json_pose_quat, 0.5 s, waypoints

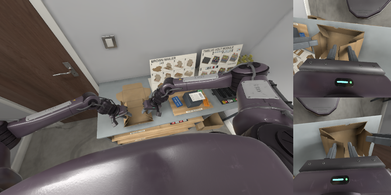R 398 -69 132, 0 43 -90, 0 90 43, 36. L 395 62 129, 0 -44 -90, -1 90 -44, 36. Base. Head -12 58. Camera 124 -14 778, 52 -11 -85, -21 -98 0
{"right": {"position": [0.398, -0.069, 0.132], "rotation": [0.000, 0.002, -0.976, -0.219], "gripper": 0.036}, "left": {"position": [0.395, 0.062, 0.129], "rotation": [0.000, -0.003, 0.974, -0.228], "gripper": 0.036}, "base": [0.000, 0.000, 0.000], "head": [-0.211, 1.012]}

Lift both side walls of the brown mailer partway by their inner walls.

{"right": {"position": [0.410, -0.142, 0.187], "rotation": [0.005, -0.114, -0.979, -0.166]}, "left": {"position": [0.395, 0.134, 0.173], "rotation": [-0.001, -0.017, 0.984, -0.176], "gripper": 0.070}}
